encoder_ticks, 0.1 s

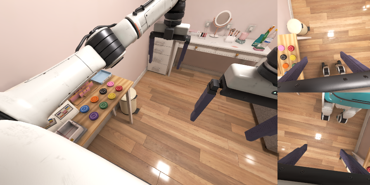R joints 89 33 -61 118 -77 115 -92, 350 -125 326, 0 0 -100, 0 100 0, 128. L joints 92 0 -50 36 57 -114 30, 607 98 326, 0 0 -100, 0 -100 0, 128. Torso joints 382. Base. Camera 142 32 592, 63 28 -73, 40 -92 0
3062,2419,1351,3385,1175,3359,998,128,3095,2043,1482,2462,2694,747,2392,128,382,0,0,2048

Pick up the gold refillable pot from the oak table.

3062,2418,1351,3385,1175,3359,998,128,3095,2045,1483,2464,2694,747,2392,128,382,0,0,2070
